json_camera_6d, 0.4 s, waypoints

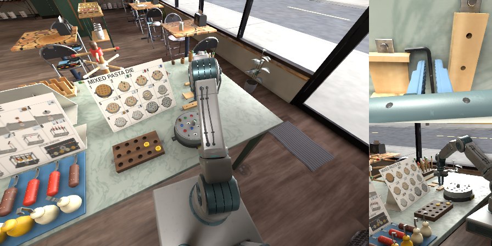R 85 -173 939, 0 64 77, 53 65 -54, 14. Camera 627, 0 -64 -77
{"arm": {"position": [0.085, -0.173, 0.939], "rotation": [0.845, -0.410, 0.343, 0.534, 0.649, -0.541], "gripper": 0.014}}

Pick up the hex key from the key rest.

{"arm": {"position": [0.084, -0.172, 0.941], "rotation": [0.845, -0.410, 0.342, 0.534, 0.650, -0.540], "gripper": 0.000}}
